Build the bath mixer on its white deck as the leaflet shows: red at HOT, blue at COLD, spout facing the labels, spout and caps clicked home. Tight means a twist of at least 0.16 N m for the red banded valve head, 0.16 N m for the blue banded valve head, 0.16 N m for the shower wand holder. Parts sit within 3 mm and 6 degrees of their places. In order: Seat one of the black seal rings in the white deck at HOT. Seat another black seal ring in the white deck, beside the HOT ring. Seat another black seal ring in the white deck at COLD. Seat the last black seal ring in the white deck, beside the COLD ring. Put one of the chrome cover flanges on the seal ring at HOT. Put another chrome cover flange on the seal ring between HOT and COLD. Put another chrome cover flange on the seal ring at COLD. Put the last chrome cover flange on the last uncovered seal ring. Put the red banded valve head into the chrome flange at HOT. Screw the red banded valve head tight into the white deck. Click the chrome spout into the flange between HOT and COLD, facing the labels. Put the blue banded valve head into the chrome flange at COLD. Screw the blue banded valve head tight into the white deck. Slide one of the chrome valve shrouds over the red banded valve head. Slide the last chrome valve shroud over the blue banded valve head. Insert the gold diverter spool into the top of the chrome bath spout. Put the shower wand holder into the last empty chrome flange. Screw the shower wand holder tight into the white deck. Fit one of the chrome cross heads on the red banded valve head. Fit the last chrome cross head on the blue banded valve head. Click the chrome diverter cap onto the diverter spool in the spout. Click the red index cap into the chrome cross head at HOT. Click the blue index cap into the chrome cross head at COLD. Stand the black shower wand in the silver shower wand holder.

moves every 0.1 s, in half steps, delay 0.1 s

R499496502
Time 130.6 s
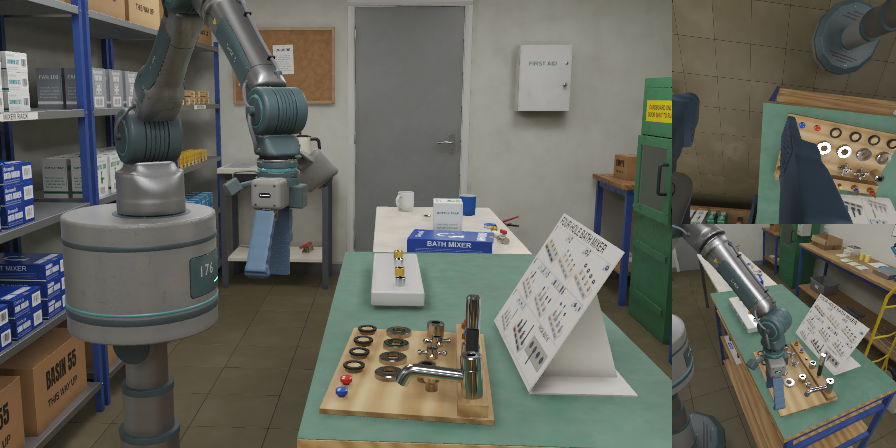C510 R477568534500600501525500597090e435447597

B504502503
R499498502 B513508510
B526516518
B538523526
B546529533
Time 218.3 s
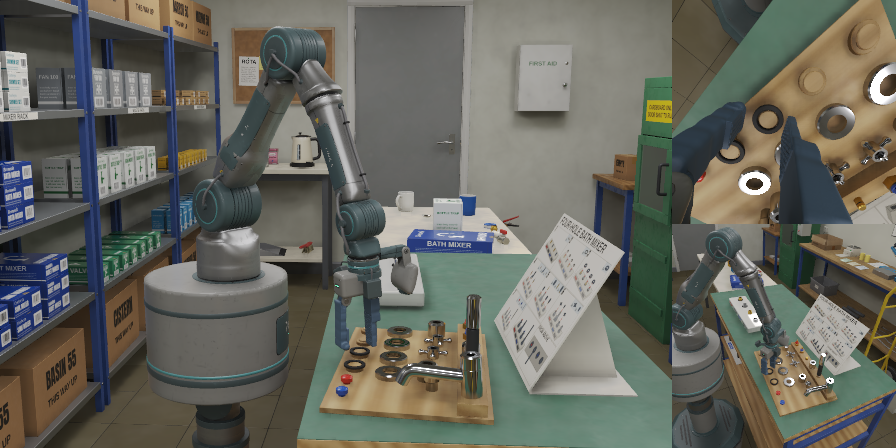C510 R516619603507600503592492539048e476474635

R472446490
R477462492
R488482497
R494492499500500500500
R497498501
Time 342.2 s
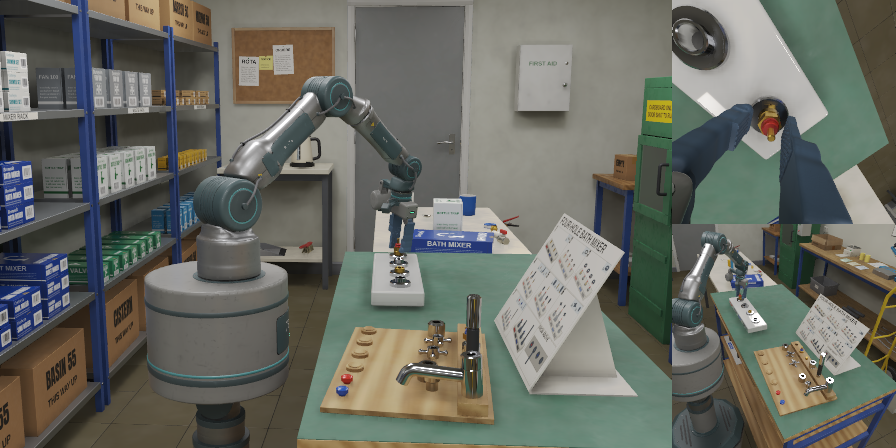C510 R545612794488598513432482571040e495499730

R490496482500390500500
R494498481498390501500
R496498480498390501500
R500498480498392498500
R502496484500406498500
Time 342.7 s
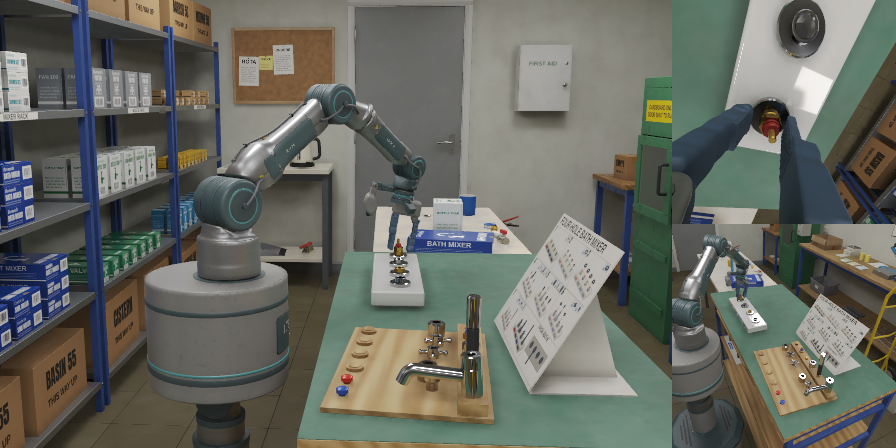C510 R543612789482598496404482480040e496503733

R502496488500426500500
R505498494500454500500
R509500501498482499461
R508500503
hold
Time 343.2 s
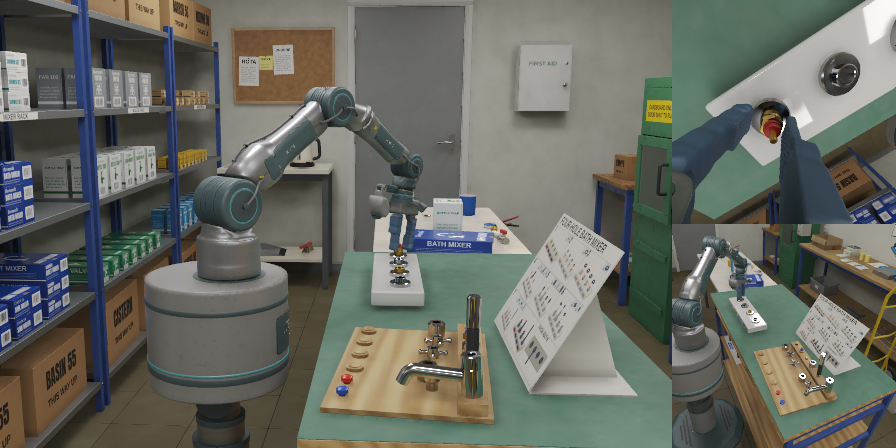C510 R545612788486598489423482439038e496505735

hold
hold
R499498502501522498500
R496498505501556498500
R496498509501586498500
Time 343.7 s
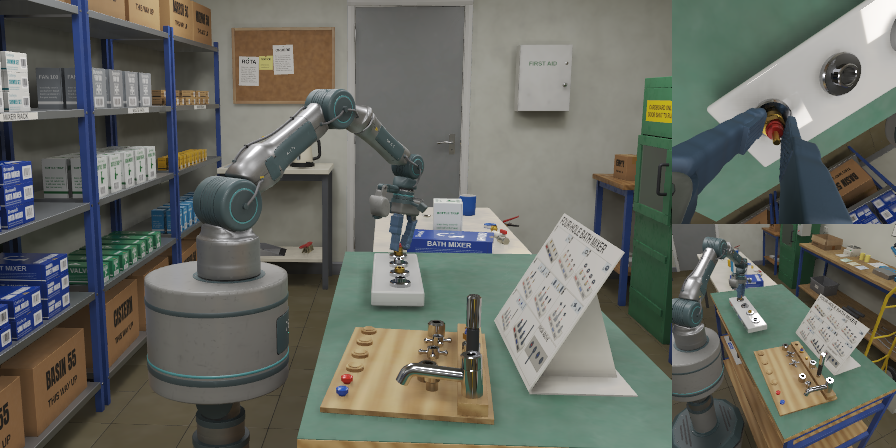C510 R545612788485598490417481448023e497505735

R499498511501606498500
R500498513503614499500
R505498513502618498500
R507498511502618498500
R509498510502618499500
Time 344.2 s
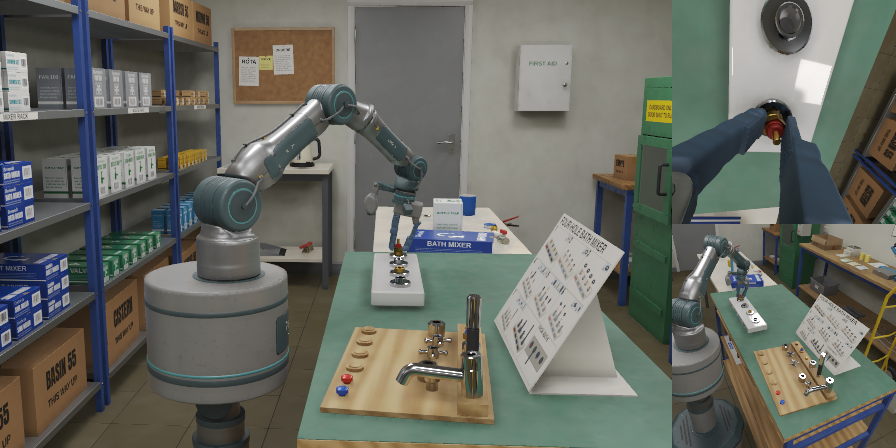C510 R545613791483598506410482539023e496501730

R512496509502618499500
R514496507502618499500
R515496504501618498500
R515496500500618500500
R515496497500602500500
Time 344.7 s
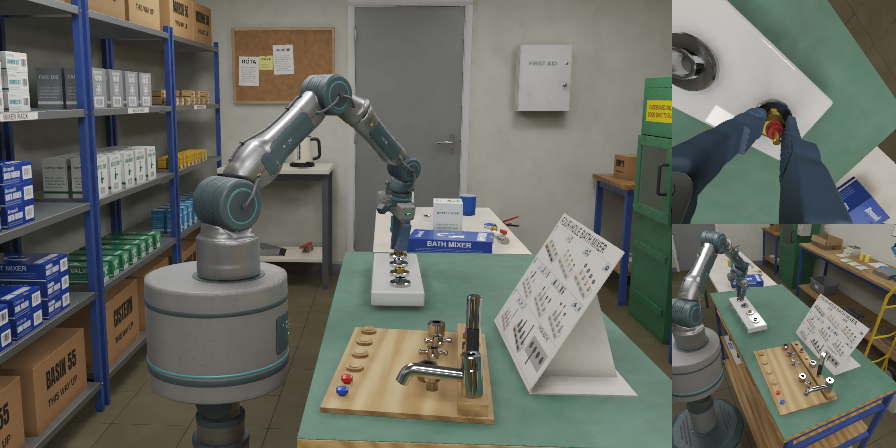C510 R547613794497598517489482598023e493495728

R512496496500576498500
R509496494502560498500
R509496495502558499500
R509496494500560500500
R508496494502562499500
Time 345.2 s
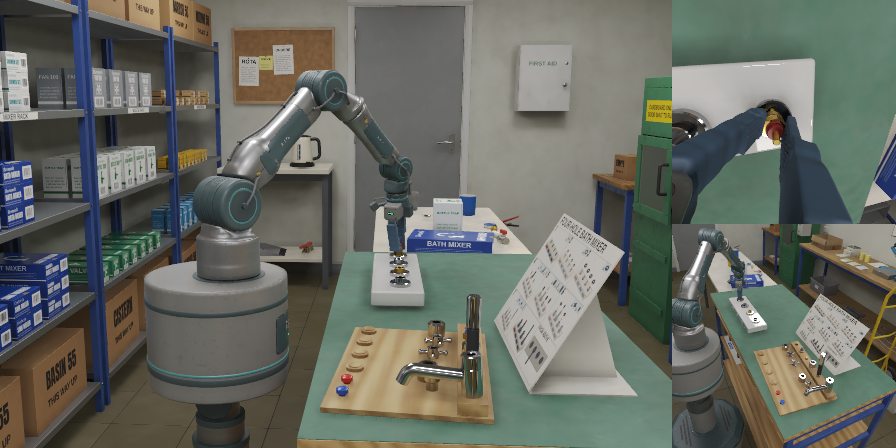C510 R549613793508598515551483584023e490494729

R507496493502560499500
R506496492502554499500
R503496494500540500500
hold
hold
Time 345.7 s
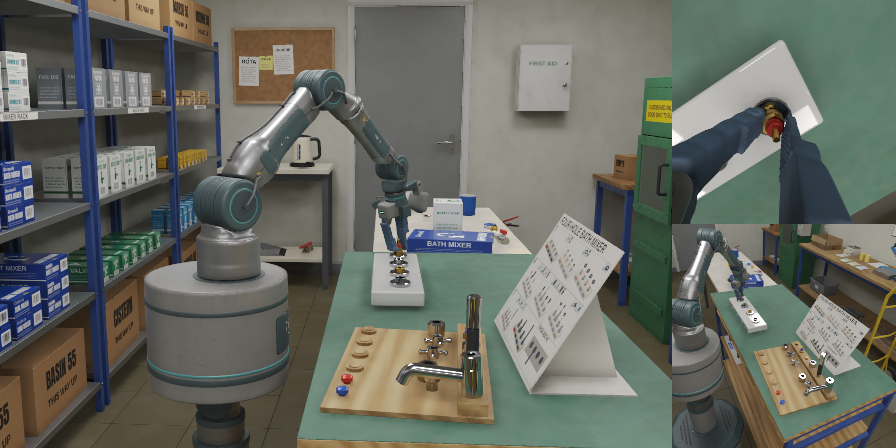C510 R551613792514599510580483558026e489493730

R498498499501504498510
hold
hold
hold
hold
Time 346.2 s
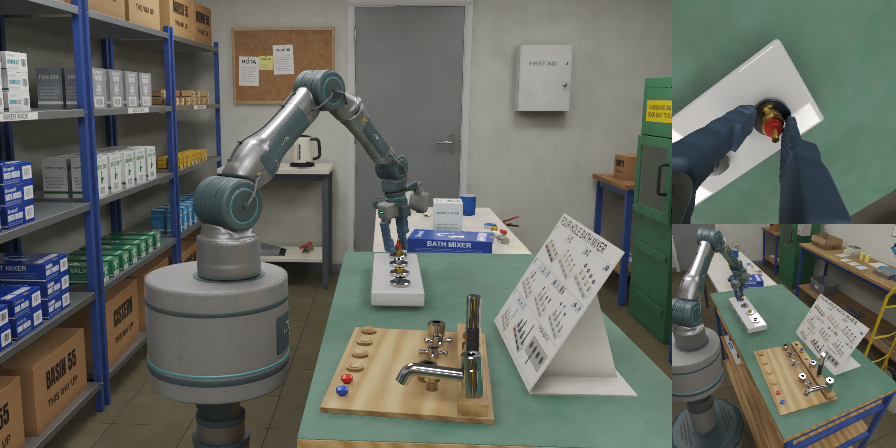C510 R551613792514598510581482556036e489493730

hold
R498482499
R500464500
R502440501
R501426498
R500408493
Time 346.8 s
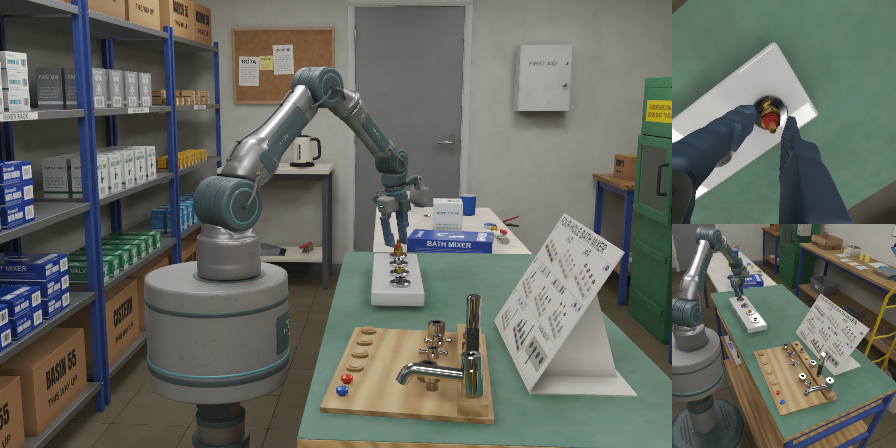C510 R552604793515598510581482556036e487489727

R499396484500496500512
R497396462499488502500
R497412434499480502500
R500440407499474502500
R499464393497470503500
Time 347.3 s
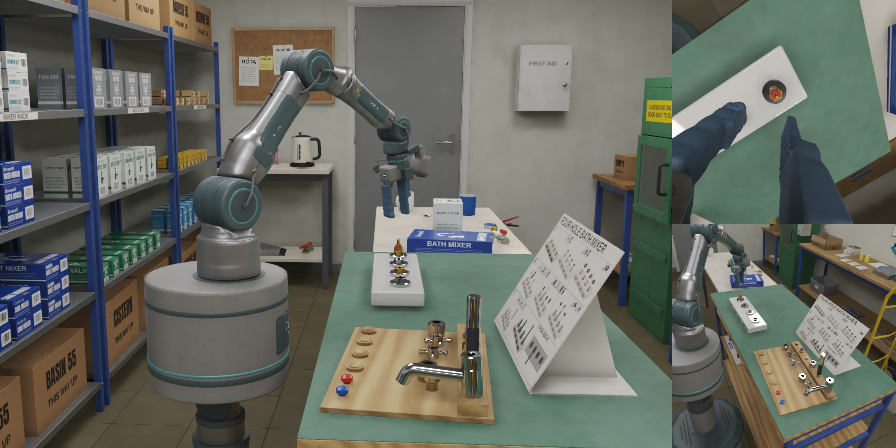C510 R551581783513598512575483564048e480477714

R499484385496466504500
R498494384496466501500
R499498382496466501500
R498498381495466504500
R498498381495466503500
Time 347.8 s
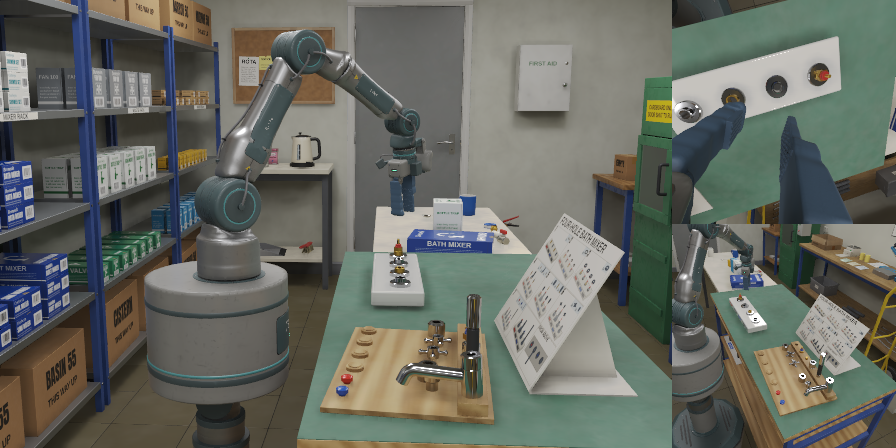C510 R551578753508599512552485584048e476469698

R496498382494466501500
R497498381496466500500
R497498380494466502500
R498498380494466502500
R500498382494466500500
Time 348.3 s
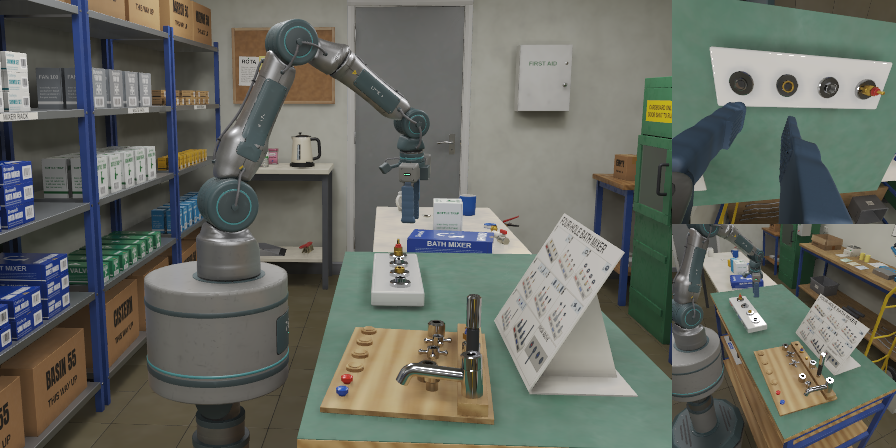C510 R551578723502599511524489596048e473466686

R497498382494466499500
R497498381494466501500
R500498380494466500500
R500500380494466500500
R499498380494464500500
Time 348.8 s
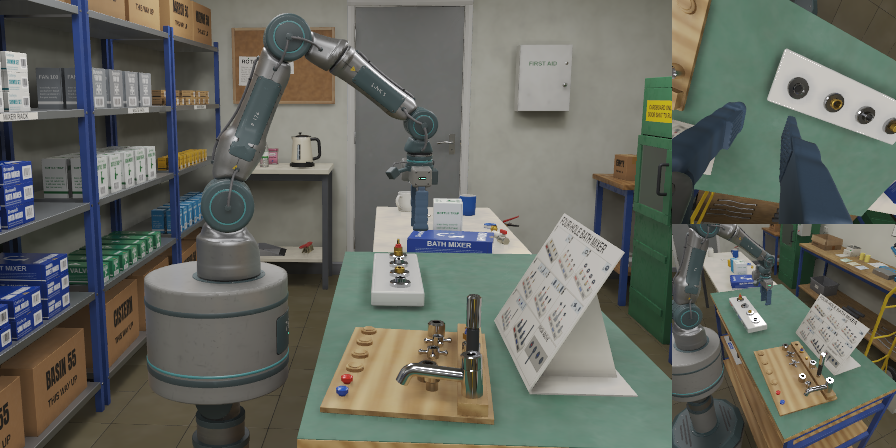C510 R552578692500600508493491599048e472464677

R499498381494464499500
R499498380494466499500
R499500380494466499500
R500498380492466500500
R500498382492466499500
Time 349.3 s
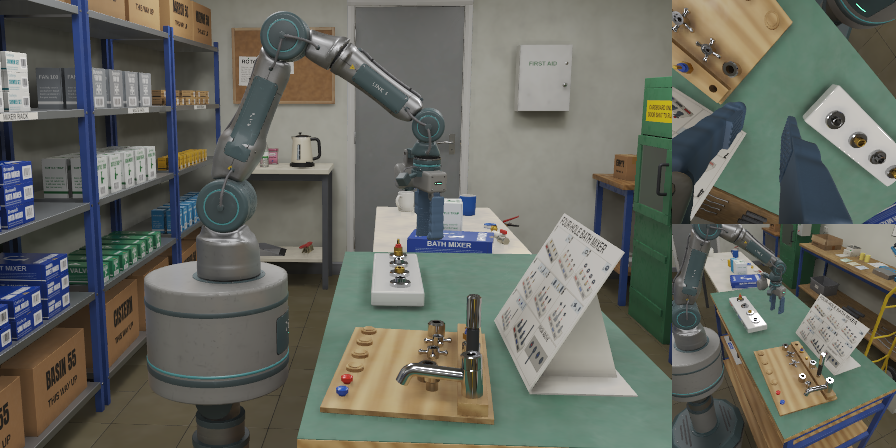C510 R551578661498600505461494592048e473465668

R500498384495466498500
R500500382495466497500
R499500380494466499500
R500498382494466498500
R500498382494466498500
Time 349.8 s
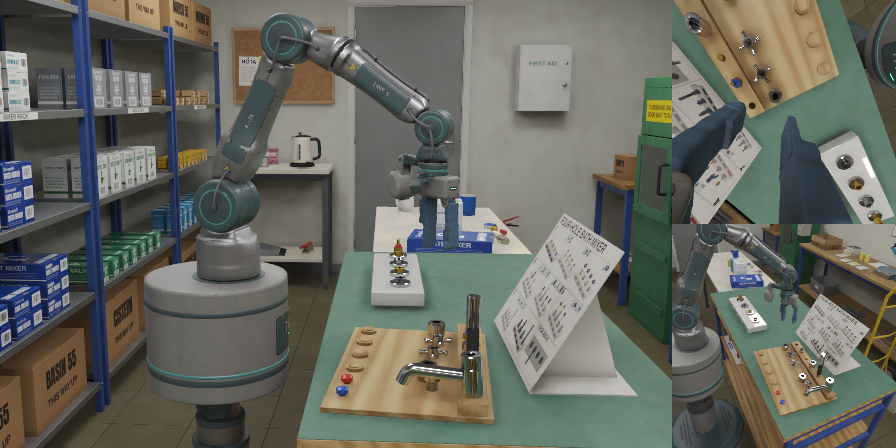C510 R552578631499600502435498576048e476467657

R499498383494466497500
R501498383494466497500
R500498382495466497500
R500500383495466496500
R500498383495466496500
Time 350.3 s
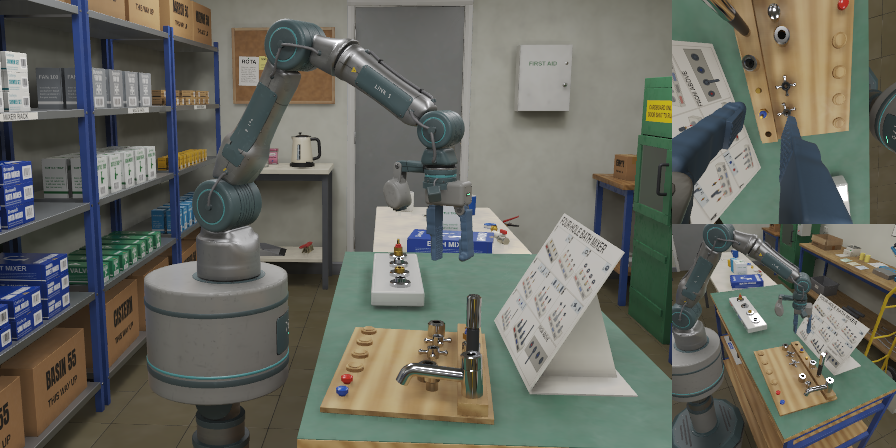C510 R552578600502600500414501552048e480473644

R502500384495466496500
R500502385496468497500
R499508386497472497500
R500516386497476497500
R500524390497482497500
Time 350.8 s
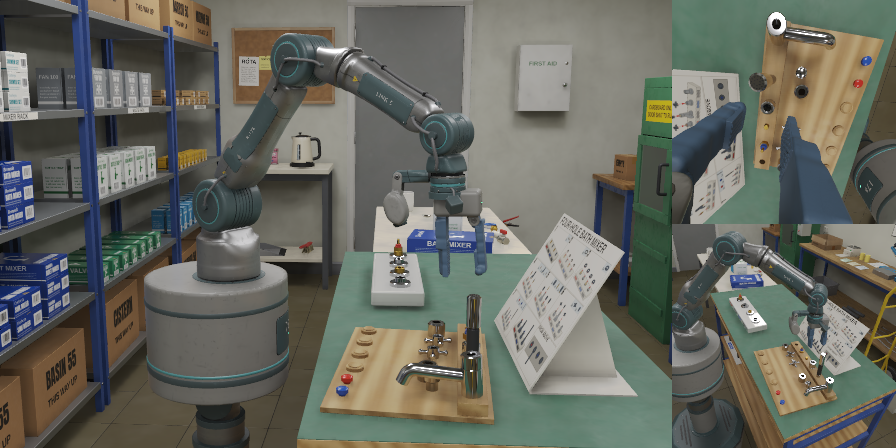C510 R552580570505600500403504525048e484483628

R499532391496488499500
R500538398496494499500
R499540407498496498500
R500534429
R498522454
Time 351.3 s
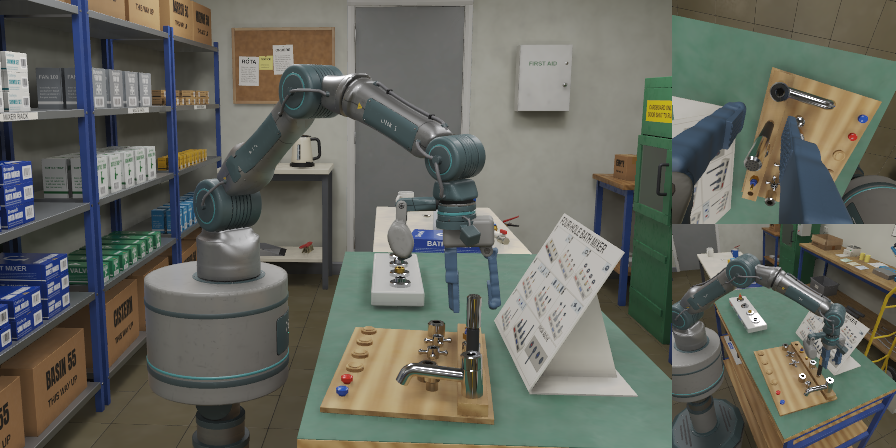C510 R553589543505600500401505516048e489500611

R499508482
R497500496
hold
hold
hold
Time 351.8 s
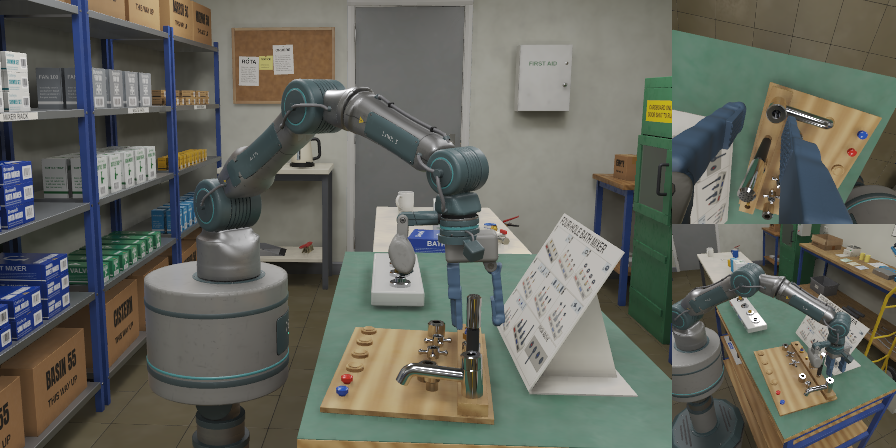C510 R553591539506600499402506516048e490502609

hold
R499496506
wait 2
R498498502
hold
R498500502
R495514507500502500500
